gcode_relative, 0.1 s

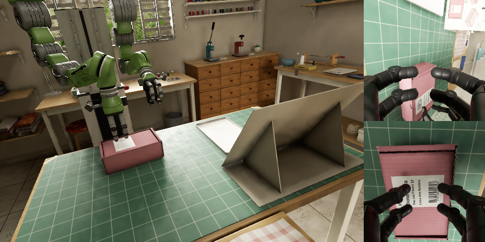R 533 22 108, 4 1 -100, -100 -1 -4, 40, tips 19 -28 147, 18 28 147, -18 28 147, -18 -28 146. L 423 214 162, 77 1 -64, 64 0 77, 16, tips 18 16 130, 18 -16 131, -18 -16 131, -18 16 130. Base. Camera 1274 -6 453, -85 33 -41, 40 91 -9

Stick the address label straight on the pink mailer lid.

T1 G91 G1 X0.1 Y-15.8 Z11.7 A-0.4 B0.4 C0.0 S40.4
T1 M100 (index) 0.0 -0.4 -2.0
T1 M100 (middle) 0.0 -1.9 -0.2
T2 G91 G1 X-0.4 Y0.1 Z0.2 A0.0 B0.0 C0.0 S16.2
